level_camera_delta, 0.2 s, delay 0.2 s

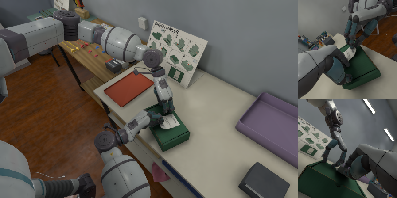R -9 660 437, 67 64 37, 57 -77 30, 0, tips 21 48 153, 30 65 154, 6 63 155. L 23 688 542, 0 100 1, -47 0 89, 31, tips 20 -33 153, 30 -84 155, 6 -84 154. Base. Camera 778, -6 75 65, 100 7 0

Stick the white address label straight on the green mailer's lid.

R497516499500500500501t501509497i499494498m500498498 L500506501500500500502t501502500i500498501m500501500 B500500500
